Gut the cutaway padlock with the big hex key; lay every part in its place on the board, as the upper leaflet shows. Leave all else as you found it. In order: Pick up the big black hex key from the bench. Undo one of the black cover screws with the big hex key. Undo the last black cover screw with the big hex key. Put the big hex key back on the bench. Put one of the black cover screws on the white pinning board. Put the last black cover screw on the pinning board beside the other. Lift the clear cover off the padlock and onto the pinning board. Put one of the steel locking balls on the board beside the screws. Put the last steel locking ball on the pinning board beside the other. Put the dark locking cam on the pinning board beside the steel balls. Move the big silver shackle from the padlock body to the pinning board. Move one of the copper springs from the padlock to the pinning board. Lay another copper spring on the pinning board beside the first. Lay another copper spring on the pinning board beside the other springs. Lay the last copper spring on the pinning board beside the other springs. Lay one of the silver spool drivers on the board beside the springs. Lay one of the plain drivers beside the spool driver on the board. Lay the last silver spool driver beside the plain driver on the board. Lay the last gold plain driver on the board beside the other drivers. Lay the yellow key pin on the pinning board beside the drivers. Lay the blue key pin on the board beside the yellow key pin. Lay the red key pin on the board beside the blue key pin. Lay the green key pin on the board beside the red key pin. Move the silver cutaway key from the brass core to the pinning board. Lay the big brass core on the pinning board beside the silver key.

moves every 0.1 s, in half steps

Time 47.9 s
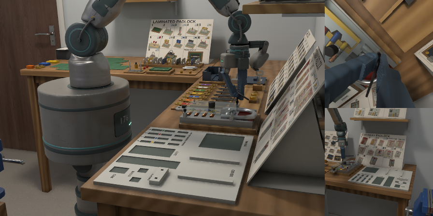C516 R562587563501600496596500529004e494456583

R503500505500382500500
R500500507500382500500
R499500507500382500500
R497500507502382499500
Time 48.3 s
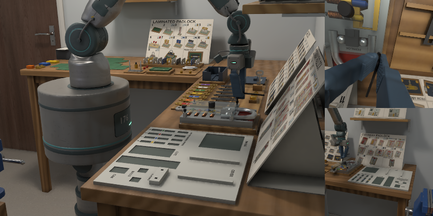C516 R563587565503600499538500592004e493456583

R496500506502384499500
R495500505500384500500
R492500504498382500500
R491500504498382499500
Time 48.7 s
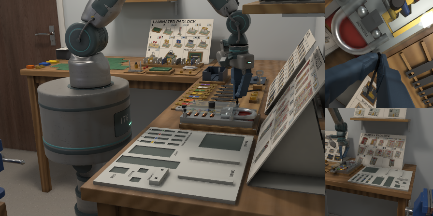C516 R562587566503600503453499588004e493456582

R490500501500382500500
R490500499500382500500
R490500497500382500500
R490500498500382500500
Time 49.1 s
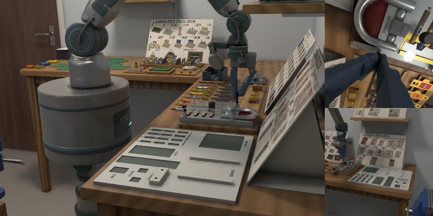C516 R561587567500600505402499520004e493456582

R491500496500382500500
R492502494498384498500
R494502492499384498500
R495502493500390500500
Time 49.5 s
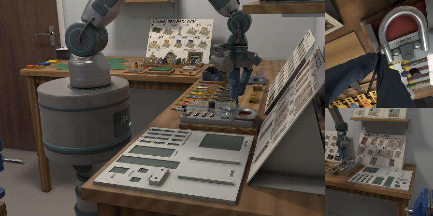C516 R560587566497600503422500437004e494456582

R497502495500430500500
R497500497
R499496498
R499492498
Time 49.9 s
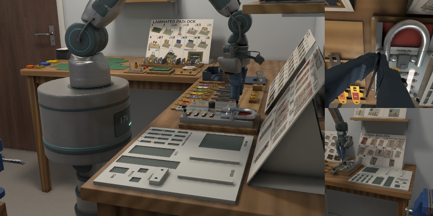C516 R559587565496600502444500417004e494457582

R499488498
R499486498499506498500
R499488503500548500500
R499494506500592500500
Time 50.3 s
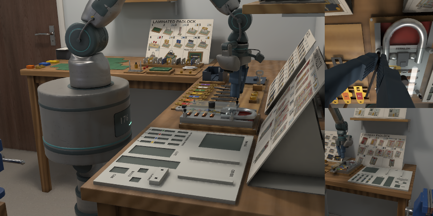C516 R560585565497600503432500426004e493456582

R503496506500612500500
R504498505500616500500
R505498504500616500500
R504496503502616500500
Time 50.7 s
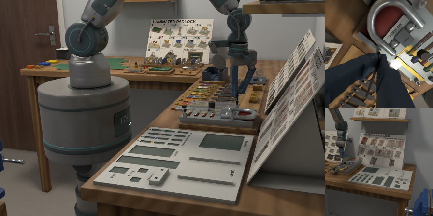C516 R561585566500600504400499504004e492455582

R504496500502616500500
R506496499500616500500
R505498497501614502500
R503498497501614502500
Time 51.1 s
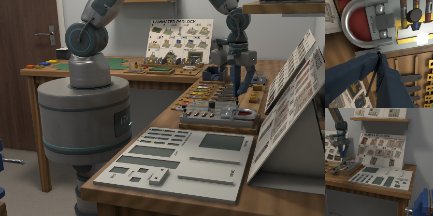C516 R562585566502600503439499579004e492455583

R504498495500616500500
R503496495498616499500
R499496494500616500500
R498498494500616500500
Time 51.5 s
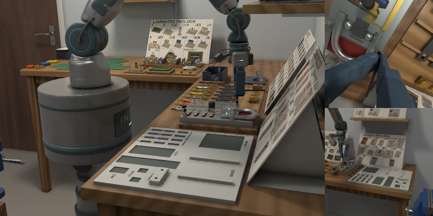C516 R563584565504600500522499597004e492455583

R496498493500616500500
R496498495500616500500
R494496495500616500500
R494498495500616500500
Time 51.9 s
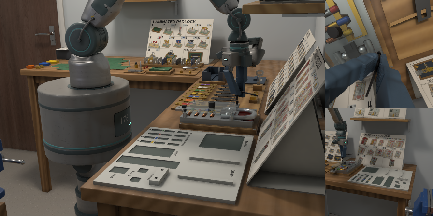C516 R562585564502600497589500545004e492455583

R493498496500616500500
R492498498500616500500
R490496500500616500500
R490498500498616500500
